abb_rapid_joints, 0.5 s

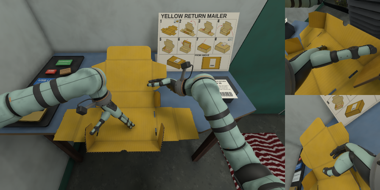R joints 43 22 -12 103 73 -77 118, 589 -33 919, 7 98 -16, 82 -15 -56, 42, tips 13 12 104, 18 67 106, 3 66 105. L joints 73 52 -59 104 118 -97 5, 460 130 824, -10 37 -92, 2 93 37, 81, tips 92 13 55, 23 -120 82, 9 -131 82. Torso joints 172. Base. Head 0 35. Camera 195 -1 1286, 67 0 -74, 0 -100 0
T_ROB_R: MoveAbsJ [43.5,21.7,-12.0,103.0,72.8,-76.8,117.6], vmax, fine, tool0;
T_ROB_R: g_MoveTo 41.9;
T_ROB_R: Set_thumb [12.9,12.1,103.9];
T_ROB_R: Set_index [17.9,66.8,105.5];
T_ROB_R: Set_middle [3.4,66.4,105.2];
T_ROB_L: MoveAbsJ [72.5,52.1,-58.7,104.1,117.8,-97.4,5.4], vmax, fine, tool0;
T_ROB_L: g_MoveTo 80.6;
T_ROB_L: Set_thumb [91.5,13.0,55.3];
T_ROB_L: Set_index [23.0,-120.0,81.6];
T_ROB_L: Set_middle [9.1,-131.5,82.2];
Set_torso [171.8];
Set_base [0.0,0.0,0.0];
Set_head [0.1,35.1];

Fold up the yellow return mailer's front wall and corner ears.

T_ROB_R: MoveAbsJ [37.6,19.7,-11.1,106.7,69.6,-72.7,110.9], vmax, fine, tool0;
T_ROB_R: g_MoveTo 41.6;
T_ROB_R: Set_thumb [12.8,12.0,103.9];
T_ROB_R: Set_index [18.2,66.9,105.5];
T_ROB_R: Set_middle [3.9,65.8,105.8];
T_ROB_L: MoveAbsJ [73.9,50.8,-61.1,102.7,118.1,-99.9,6.7], vmax, fine, tool0;
T_ROB_L: Set_thumb [91.5,13.3,55.2];
T_ROB_L: Set_middle [-2.9,-131.2,82.9];
Set_base [-0.1,-0.1,0.0];
